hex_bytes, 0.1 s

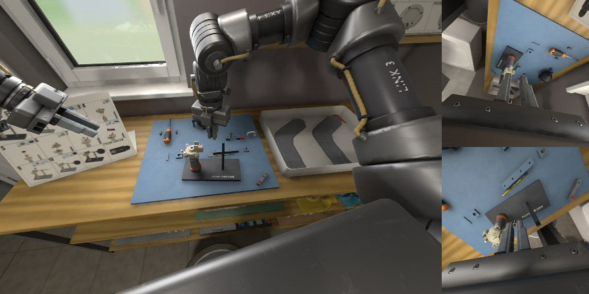R -30 373 372, -1 100 -1, 94 1 -33, 8. L -349 273 295, 54 83 16, -28 0 96, 18. Base. Head -16 50. Camera 1400, 0 76 65, 100 0 0

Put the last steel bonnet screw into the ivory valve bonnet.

75A7767CC80680971AFF5800800800800800800D6F800800800800800
